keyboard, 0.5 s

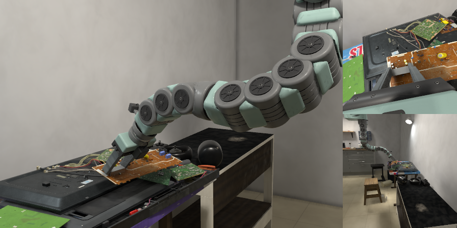R -170 353 1121, -52 72 46, 67 2 74, 54. Base. Camera 1173, 0 18 98, 100 2 0

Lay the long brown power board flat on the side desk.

> a38 r26 w85 k4 q5 l5 x10
